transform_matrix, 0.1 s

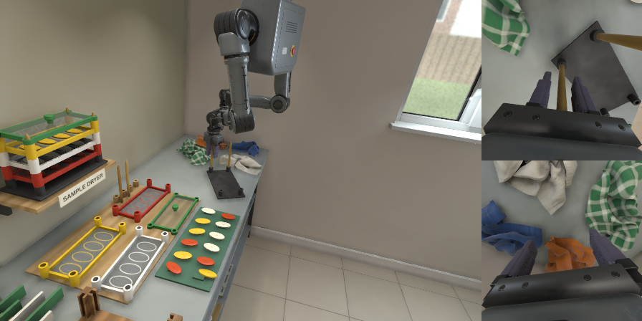R 339 -260 983, 0 0 -100, 57 82 0, 94. L 240 4 924, 1 -1 -100, -100 9 -1, 38. Base. Camera -495 1159 1546, 39 -81 -43, -87 -48 11
right matrix: -0.821 0.571 0.000 0.339 0.571 0.821 0.003 -0.260 0.002 0.002 -1.000 0.983; gripper: 0.094
left matrix: -0.086 -0.996 0.006 0.240 -0.996 0.085 -0.007 0.004 0.006 -0.006 -1.000 0.924; gripper: 0.038
base: 0.000 0.000 0.000

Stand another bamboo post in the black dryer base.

left matrix: -0.086 -0.996 0.006 0.243 -0.996 0.086 -0.007 0.028 0.007 -0.006 -1.000 0.944
